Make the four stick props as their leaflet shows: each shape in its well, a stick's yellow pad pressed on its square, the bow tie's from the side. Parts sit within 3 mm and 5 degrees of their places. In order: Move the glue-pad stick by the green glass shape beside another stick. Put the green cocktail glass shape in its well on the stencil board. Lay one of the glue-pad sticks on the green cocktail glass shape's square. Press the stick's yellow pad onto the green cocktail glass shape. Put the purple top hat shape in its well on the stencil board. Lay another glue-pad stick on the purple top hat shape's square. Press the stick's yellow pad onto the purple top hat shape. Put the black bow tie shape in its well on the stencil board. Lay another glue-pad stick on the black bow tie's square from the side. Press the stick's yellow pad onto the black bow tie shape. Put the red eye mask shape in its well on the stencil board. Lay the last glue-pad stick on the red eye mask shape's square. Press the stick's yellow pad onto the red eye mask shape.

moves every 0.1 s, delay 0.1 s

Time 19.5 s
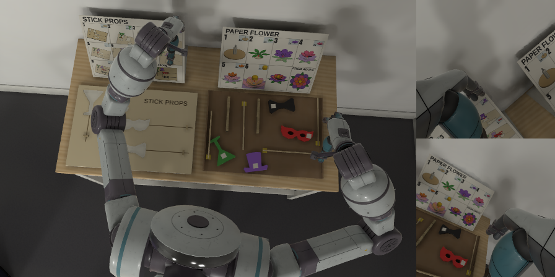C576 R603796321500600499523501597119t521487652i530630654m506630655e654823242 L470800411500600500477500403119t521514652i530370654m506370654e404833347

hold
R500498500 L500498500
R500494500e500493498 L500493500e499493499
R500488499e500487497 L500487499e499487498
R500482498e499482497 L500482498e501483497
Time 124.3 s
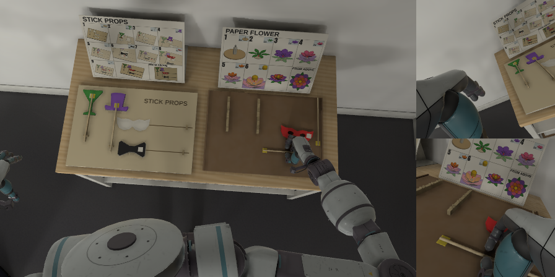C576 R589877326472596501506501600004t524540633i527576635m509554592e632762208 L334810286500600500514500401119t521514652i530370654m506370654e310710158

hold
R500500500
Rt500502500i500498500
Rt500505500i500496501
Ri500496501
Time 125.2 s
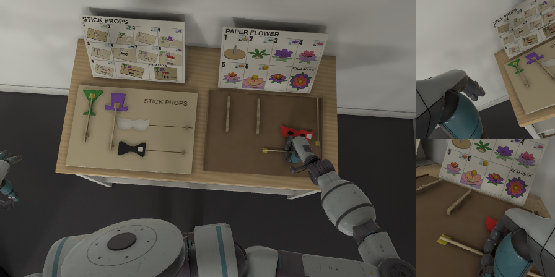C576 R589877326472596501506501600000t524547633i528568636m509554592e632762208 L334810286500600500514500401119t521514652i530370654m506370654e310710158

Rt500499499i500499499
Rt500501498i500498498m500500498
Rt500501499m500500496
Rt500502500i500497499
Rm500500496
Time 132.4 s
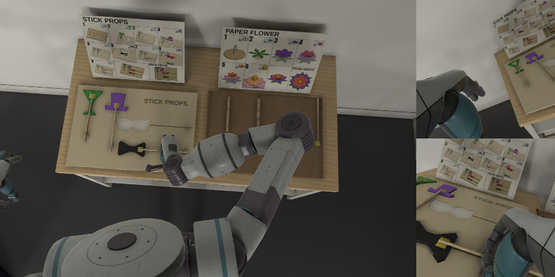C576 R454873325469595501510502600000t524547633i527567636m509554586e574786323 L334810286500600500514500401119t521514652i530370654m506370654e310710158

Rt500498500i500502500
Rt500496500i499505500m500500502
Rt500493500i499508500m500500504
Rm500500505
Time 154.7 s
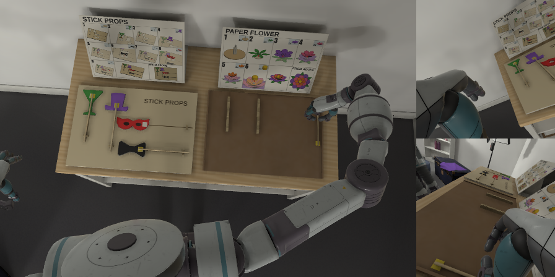C576 R623867359497596473400499507001t524543633i527574635m508555593e616767284 L334810286500600500514500401119t521514652i530370654m506370654e310710158

R505518501e492512512
R501512499
hold
hold
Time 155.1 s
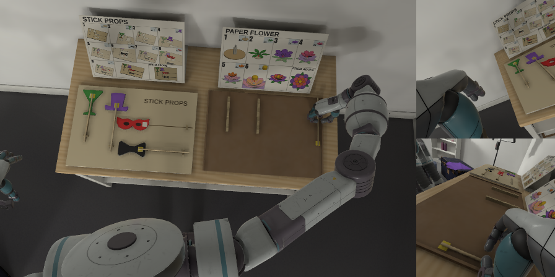C576 R625872359498596472400500506001t524543633i527574635m508555593e614770287 L334810286500600500514500401119t521514652i530370654m506370654e310710158

R500500500
hold
R500501501
R499503501
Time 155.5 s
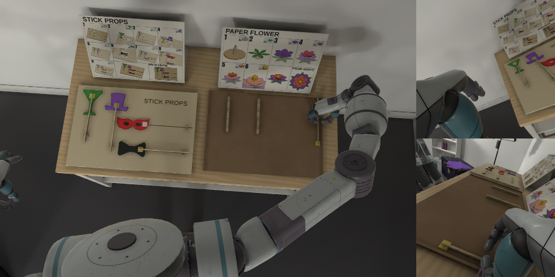C576 R625872359499596472400500506001t524543633i527574635m508555593e614770288 L334810286500600500514500401119t521514652i530370654m506370654e310710158

R498506501499499500500
R499507501
R499507502
R500506501
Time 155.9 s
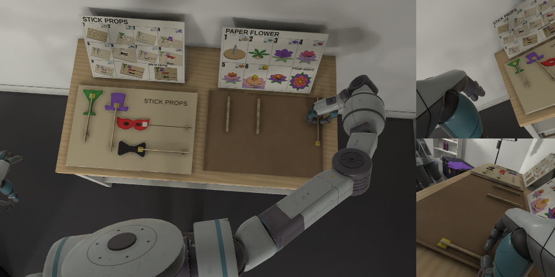C576 R624875359499596471400500505001t524543633i527574635m508555593e612772290 L334810286500600500514500401119t521514652i530370654m506370654e310710158

R498504500
R494502500
R491502500
R491501500
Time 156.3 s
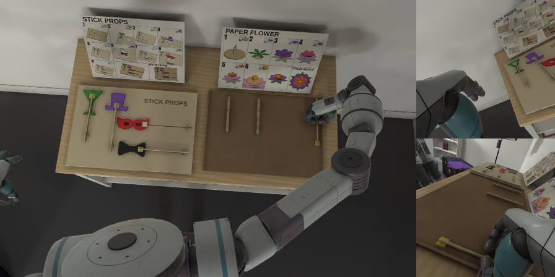C576 R621876359499596471400501505001t524543633i527574635m508555593e613773289 L334810286500600500514500401119t521514652i530370654m506370654e310710158

R491501501
R490500501
R490500501
R491500500
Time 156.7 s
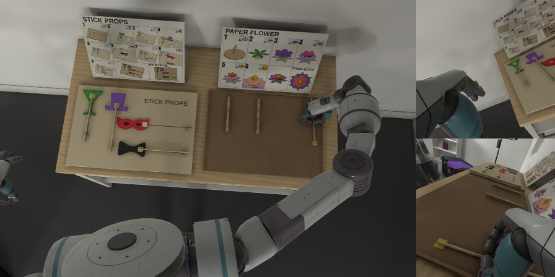C576 R617876360499596471400501505001t524543633i527574635m508555593e613772288 L334810286500600500514500401119t521514652i530370654m506370654e310710158

R493500500
hold
hold
hold
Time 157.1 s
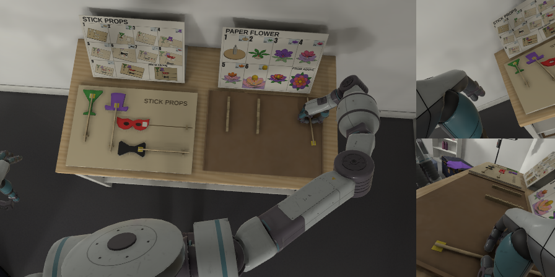C576 R616876360499596471400501505001t524543633i527574635m508555593e614771288 L334810286500600500514500401119t521514652i530370654m506370654e310710158

hold
hold
R501500500500496499500
R502500500500492499500
R501500501500492500500
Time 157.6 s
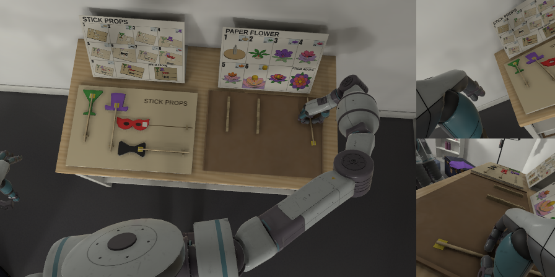C576 R617876360501596472400501499001t524543633i527574635m508555593e613772289 L334810286500600500514500401119t521514652i530370654m506370654e310710158

R500501500500493500500
R500501500
R501502500
R501502500
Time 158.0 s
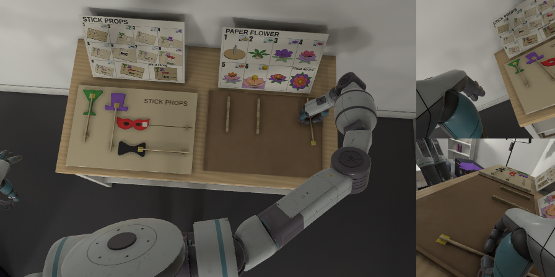C576 R617877360503596472400501493001t524543633i527574635m508555593e612772291 L334810286500600500514500401119t521514652i530370654m506370654e310710158

R500502500
R500500500
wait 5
Rt500503500i500497500
Rt500505500i500495500
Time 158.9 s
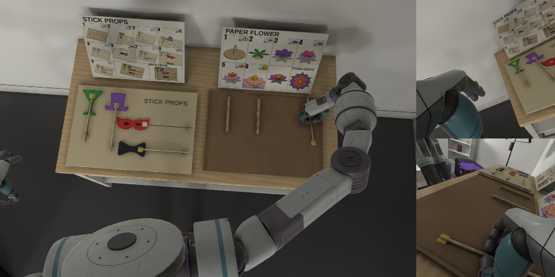C576 R617877360503596472400501493000t524544633i527573635m508555593e612772291 L334810286500600500514500401119t521514652i530370654m506370654e310710158

Ri500495500
Rt500504500i501495500
Rt500503500i501496500
Rt500500499i500499499m500500499
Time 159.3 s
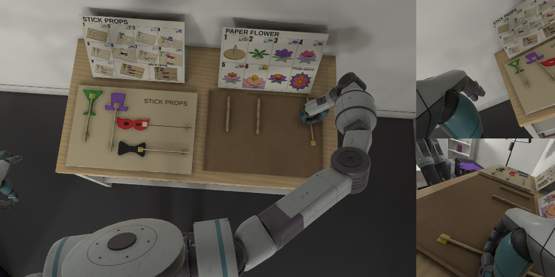C576 R617877360503596472400501493000t525547633i528568636m508555592e612772291 L334810286500600500514500401119t521514652i530370654m506370654e310710158

Ri500498498m500500497
Rt500502498i500497498m500499496
Rm500500496
R500500500m500500496
Rt500502500
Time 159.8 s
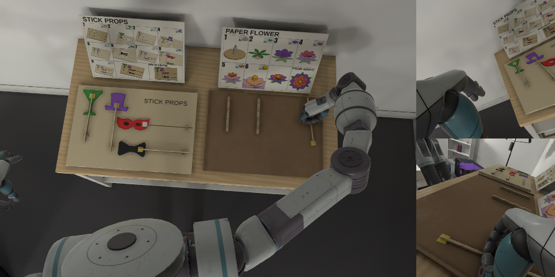C576 R617877360503596472400501493000t524547633i527568635m508555588e612772291 L334810286500600500514500401119t521514652i530370654m506370654e310710158

Rm500500498
R500498500
R500495500
R500491500
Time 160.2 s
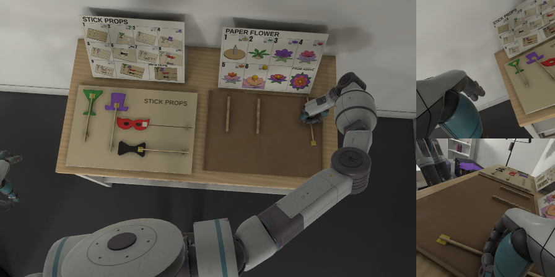C576 R617876360503596472400501493000t524547633i527568635m508555586e612772290 L334810286500600500514500401119t521514652i530370654m506370654e310710158

R500488500
R500487499
R499487500
R500490500
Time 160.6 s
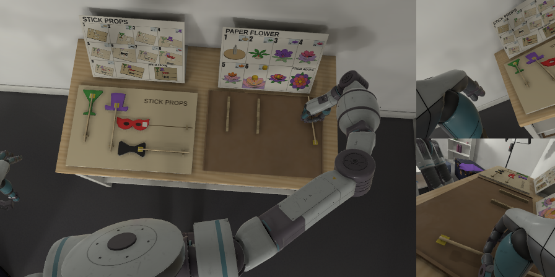C576 R617870360503596472400501493000t524547633i527568635m508555586e614769288 L334810286500600500514500401119t521514652i530370654m506370654e310710158

R500495500
hold
hold
hold
R498494500
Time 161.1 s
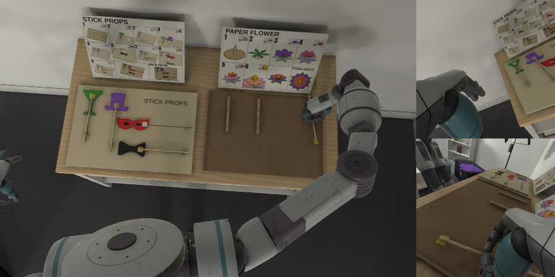C576 R617869360503596472400501493000t524547633i527568635m508555586e615769287 L334810286500600500514500401119t521514652i530370654m506370654e310710158

R495487500500501500500
R487483499500504500500
R476483498500508500500
R464488498500512501500e512487479
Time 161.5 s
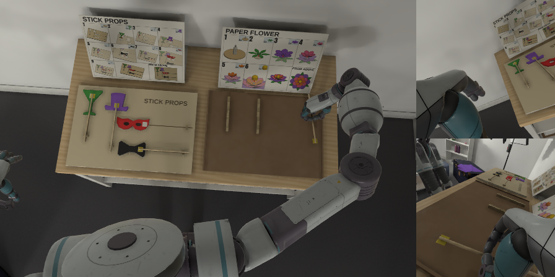C576 R611863359502596471400502499000t524547633i527568635m508555586e618765282 L334810286500600500514500401119t521514652i530370654m506370654e310710158

R455493498500514501500
R450497498500516501500
R448499497500517501500
R448500497500517502500
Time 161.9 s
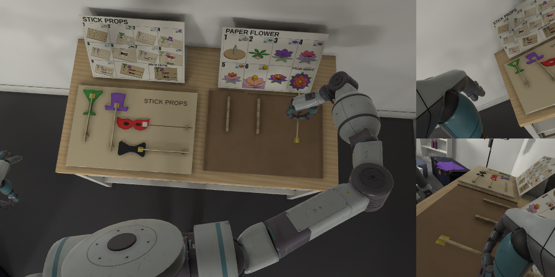C576 R590861359496596471402502522000t524547633i527568635m508555586e623762273 L334810286500600500514500401119t521514652i530370654m506370654e310710158

R448500497501517502500
R448500496501517501500
R448500497501517501500e505496489
R448500497501517501500
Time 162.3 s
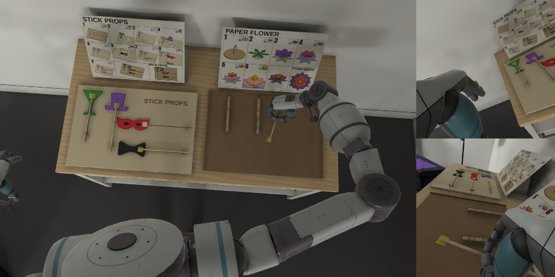C576 R570861358490596473409502542000t524547633i527568635m508555586e625761267 L334810286500600500514500401119t521514652i530370654m506370654e310710158

R447499497501517502500
R447500496501517502500
R448500496501516501500
R448500497501516501500
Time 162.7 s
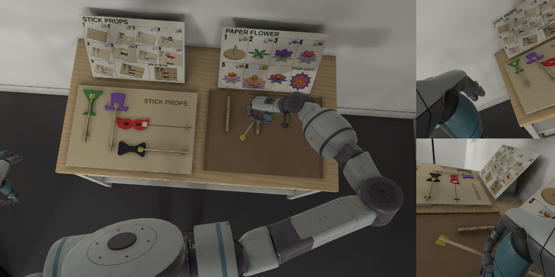C576 R544861357483596477424502565000t524547633i527568635m508555586e625761266 L334810286500600500514500401119t521514652i530370654m506370654e311710158

R448500497501517501500e495496512
R453501496501515501500
R457500497501513501500
R460501496500512500500e493506515
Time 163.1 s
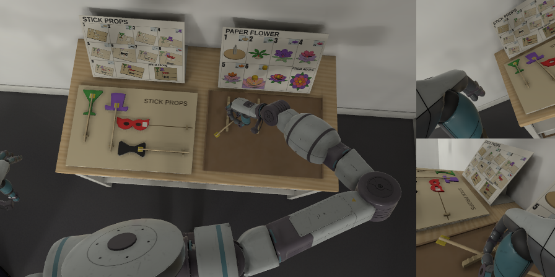C576 R524861356478596482441501581000t524547633i527567635m508555586e623760272 L334810286500600500514500401119t521514652i530370654m506370654e310710158

R461499497500512500500e493511514
R462501497500512500500e493515514
R458501497501513501500e489520518
R455501497501514500500e486520523
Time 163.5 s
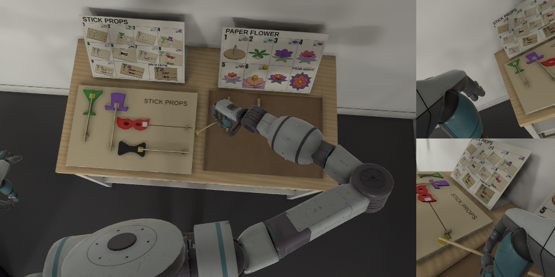C576 R506861355475596486457502590000t524547633i527567635m508555586e620766279 L334810286500600500514500401119t521514652i530370654m506370654e310710158

R452500497501515500500e481520529
R449500497501516500500t501503499i500498500
R447501497501516500500
R447501497500517500500
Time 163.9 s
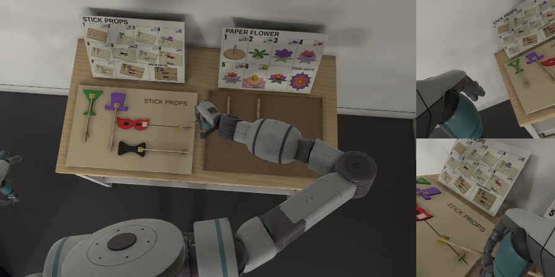C576 R484861354472596493479501598000t524547634i527567636m508555586e610776293 L334810286500600500514500401119t521514652i530370654m506370654e310710158

R448502496500516500500
R450505496500515499500
R457510496500513499500
R467516497501510499500e463525525
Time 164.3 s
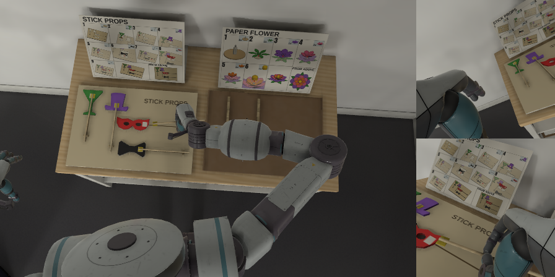C576 R465862353471596498499501600000t524547634i527567636m508555586e592790308 L334810286500600499514499401119t521514652i530370654m506370654e310710158

R479519498501507499500
R490517499
R497512499500501500500
hold
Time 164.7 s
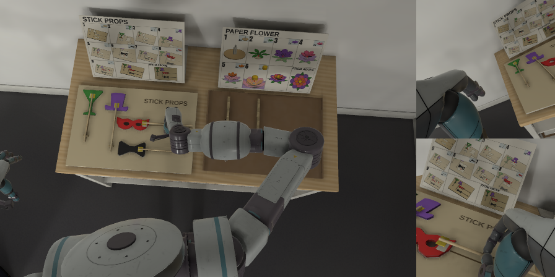C576 R458869353471596502507501600000t524547634i527567636m508555586e584796312 L334810286500600500514500401119t521514652i530370654m506370654e310710158

hold
hold
hold
R501501501
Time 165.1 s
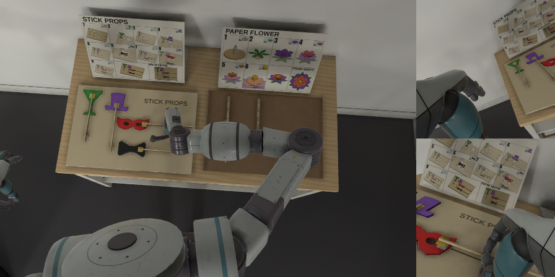C576 R458870353471596502507501600000t524547634i527567636m508555586e584796312 L334810286500600500514500401119t521514652i530370654m506370654e310710158

R501502501
R501504500499500501500
R500504500
R500503500
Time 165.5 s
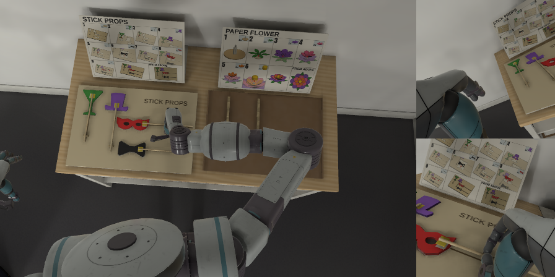C576 R458871353471596501508501600000t524547634i527567636m508555586e585797312 L334810286500600500514500401119t521514652i530370654m506370654e310710158

R499503499
hold
hold
hold
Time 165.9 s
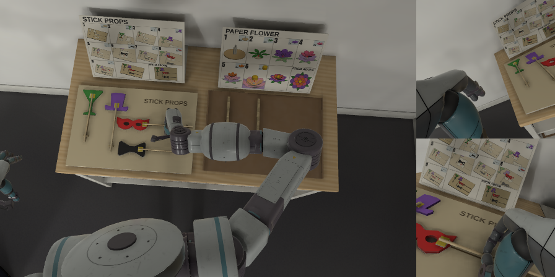C576 R458872353470596501507501600000t524547634i527567636m508555586e585797312 L334810286500600500514500401119t521514652i530370654m506370654e310710158

R500500500500501500500
hold
R500501500
R500502500
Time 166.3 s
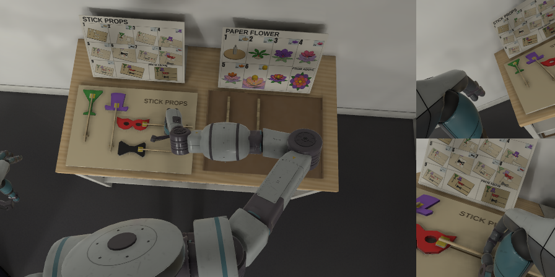C576 R458872353471596501508501600000t524547634i527567636m508555586e584798312 L334810286500600500514500401119t521514652i530370654m506370654e310710158

R500503500
R500503500
hold
hold
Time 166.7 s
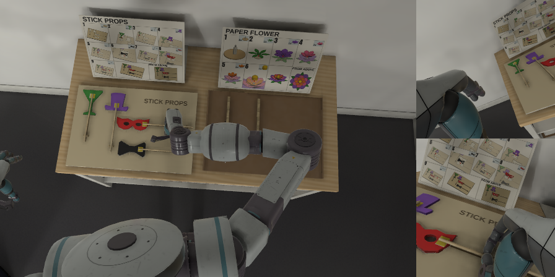C576 R458873353470596501508501600000t524547634i527567636m508555586e584798311 L334810286500600500514500401119t521514652i530370654m506370654e310710158

hold
Rt500501499i500499499
Rt500501500i500499500
Rt500499500i500501500
hold
Rt500498500i500502500
Rt500496500i499505500m500500502
Rt500494500i499507500m500499504
Rt500494499i499507499m500499504
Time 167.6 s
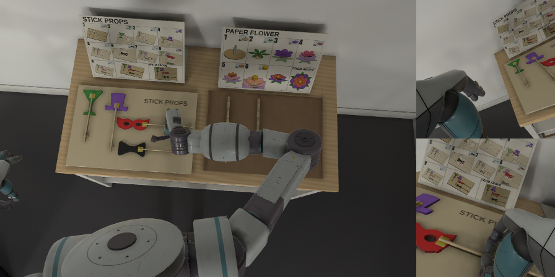C576 R458873353470596501508501600000t524544634i527571636m508554587e584798311 L334810286500600500514500401119t521514652i530370654m506370654e310710158

Rt500497499m500500503
Rt500499500m500500503
Rm500501503
hold
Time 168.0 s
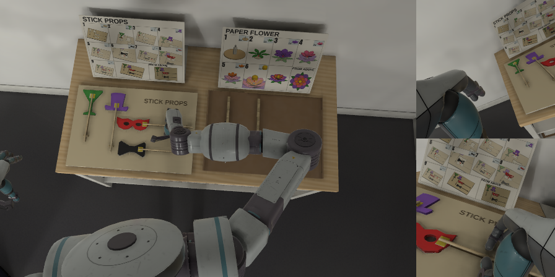C576 R458873353470596501508501600005t524540633i526577635m508554592e584798311 L334810286500600500514500401119t521514652i530370654m506370654e310710158

R499498500
R499494500
R491491500t500504500i500497500e493497507
R479491501t500505500i501495500e482500514
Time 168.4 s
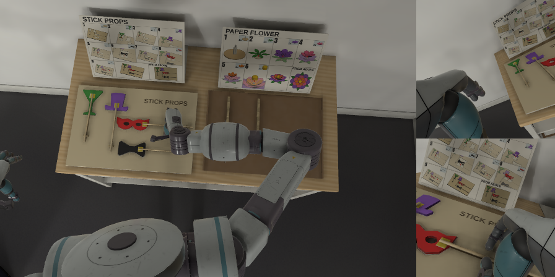C576 R456871353470595501508501600004t524541633i526576635m508555593e583797313 L334810286500600500514500401119t521514652i530370654m506370654e310710158

R469494501t500505500i501495500e472505518
R463497502t500503500i501495500e466509519
R462501502t500503500i500495500e464511517
R465504502t500503500i500495500e466511514
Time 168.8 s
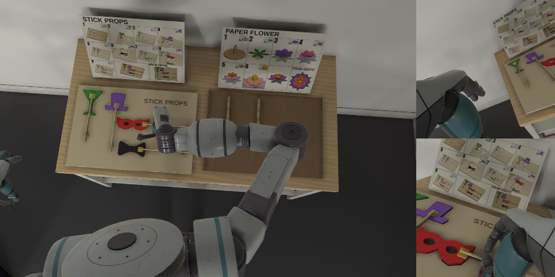C576 R441870354470596501508502600000t524546634i527570636m508555593e570801320 L334810286500600499514500401119t521514652i530370654m506370654e310710158

R475504501t500504500i500495500e475508510
R489502500t500504500
Rt500501499i500499499
Rt500502498i500497498m500500497
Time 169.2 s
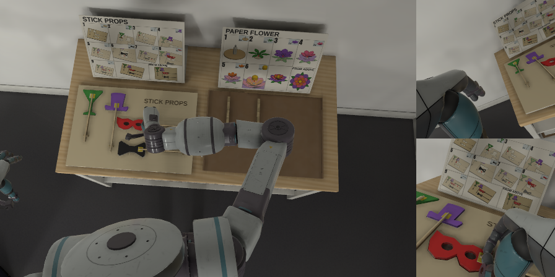C576 R435871354471596501508501600000t524549634i528566636m508555593e563803323 L334810286500600500514500401119t521514652i530370654m506370654e311710158

R500500500m500499496
R499501500m500500496
R500502500i500498499m500500496
R501503500m500500497
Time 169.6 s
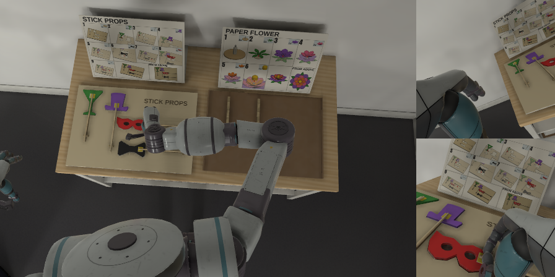C576 R435871354471596501508501600000t524549633i528565635m509555587e563803323 L334810286500600500514500401119t521514652i530370654m506370654e311710158

R501503500m500500498
R500504500m500500499
R500505500m500500499
R500506500
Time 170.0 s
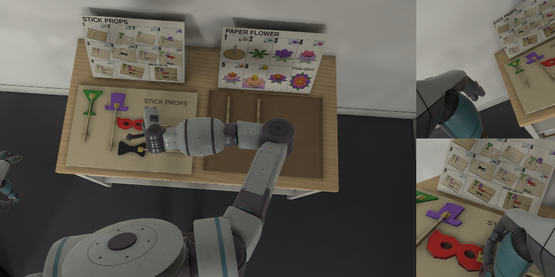C576 R435872354470596501508501600000t524549632i528565635m509555586e563804323 L334810286500600500514500401119t521514652i530370654m506370654e310710158

R500507500t500502500
R500507500
hold
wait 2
R500500500
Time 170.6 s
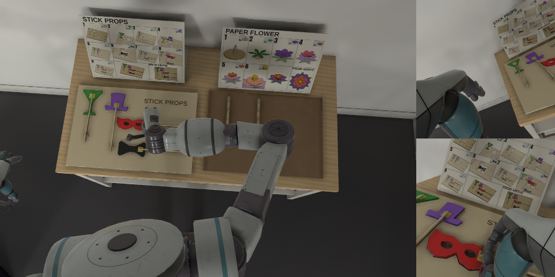C576 R435872354470595501508501600000t524550631i528565634m509554586e563804322 L334810286500600500514500401119t521514652i530370654m506370654e310710158

R500493500t500501501i500498500e500495502
R500482499t499495506i498505505m500500501e500489504
R501471496500500499500t497480514i496522513m500499504e500485506
R502464488500500496500t495469516i495530513m500500507e497483509
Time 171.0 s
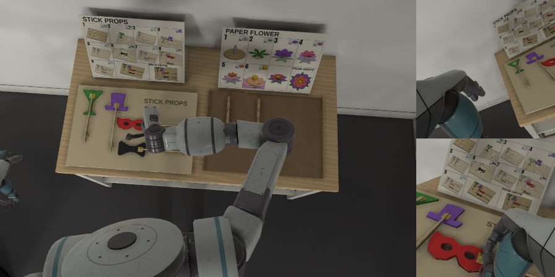C576 R435865353471596501509501600001t523542640i526574642m509554587e564800324 L334810286500600500514500401119t521514652i530370654m506370654e310710158

R502461480500500494500t498472511i496529510e492482511
R502462472499500492500t499484504e486482513
R502468465499500489500e479485515
R502473462499500488500e473488516
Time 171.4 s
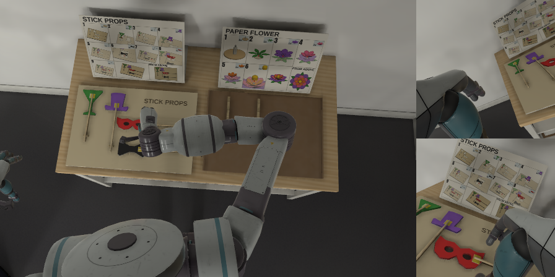C576 R437850342481598501509501600042t520515650i522602652m509554593e559793329 L334810286500600500514500401119t521514652i530370654m506370654e310710158

R503477463499500488500e471489515
R503481467499500489500t499498501e472490514
R502484474499500491500e472484513
R501490481499500493500e478481512
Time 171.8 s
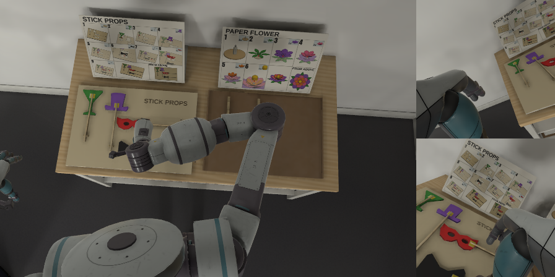C576 R438841328495600501509500600045t519513651i522602652m509554593e548788335 L334810286500600500514500401119t521514652i530370654m506370654e310710158

R501493488499500495500e484482509
R501497493
hold
R500500500
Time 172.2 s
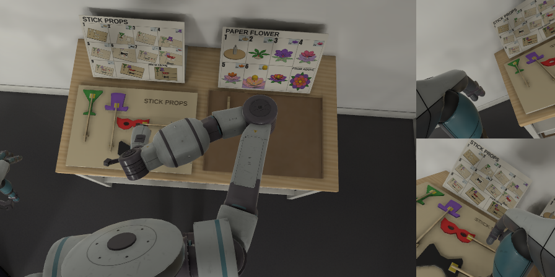C576 R439839324499600500509500600045t519513651i522602652m509554593e544784337 L334810286500600500514500401119t521514652i530370654m506370654e310710158

R500500500500500499500
hold
R499500500
hold
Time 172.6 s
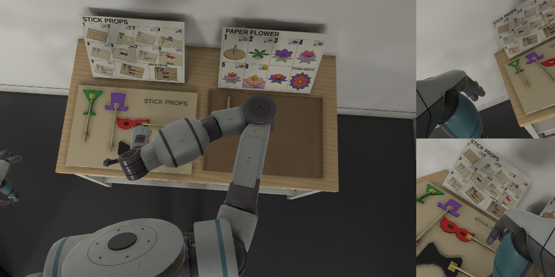C576 R439839324500600500509500600045t519513651i522602652m509554593e544784337 L334810286500600500514500401119t521514652i530370654m506370654e310710158

hold
hold
hold
hold
